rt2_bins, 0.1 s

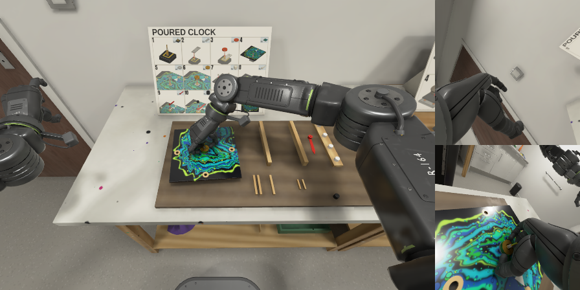R 488 41 42, 1 -1 -100, -51 86 -2, 20, tips 14 17 90, 14 62 91, 5 37 63, -9 34 55, -19 34 49. L 506 406 215, 77 28 -57, -54 -20 -82, 45, tips 13 0 102, 13 -79 103, 5 -37 62, -8 -34 55, -18 -33 51. Base. Head 0 50. Camera 130 2 498, 64 0 -77, 0 -100 0

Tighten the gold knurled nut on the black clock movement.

0 128 128 128 128 128 129 193 128 128 128 128 128 128 128 128 128 128 128 128 128 128 128 128 128 128 128 128 128 113 128 128 128 128 128 128 128 128 128 128 128 128 128 128 128 128 128 128 128 128
